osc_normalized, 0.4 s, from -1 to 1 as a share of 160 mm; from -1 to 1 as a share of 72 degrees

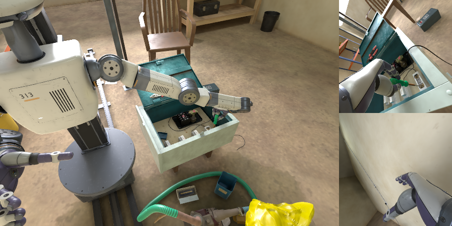R 498 53 923, 46 89 1, 80 -43 41, 96, tips 15 -12 123, 21 106 124, 4 106 125, -13 107 122, -28 104 102. L 134 759 394, -6 -25 -97, 100 6 -7, 9, tips 15 -33 124, 23 -55 124, 7 -60 126, -10 -43 56, -22 -41 51. Base. Camera 702 199 1200, -65 27 -71, 41 91 -2

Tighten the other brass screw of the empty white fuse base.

[0.000, 0.000, 0.000, 0.000, 0.000, 0.000, -1.00, 0.000, 0.000, 0.000, 0.000, 0.000, 0.000, 0.000, 0.000, 0.000, 0.000, 0.000, 0.000, 0.000, 0.000, 0.000, 0.001, 0.003, 0.015, 0.000, 0.000, 0.000, 1.00, 0.000, 0.000, 0.000, 0.000, 0.000, 0.000, 0.000, 0.000, 0.000, 0.000, 0.000, 0.000, 0.000, 0.000, 0.000, 0.000, 0.000, 0.000]
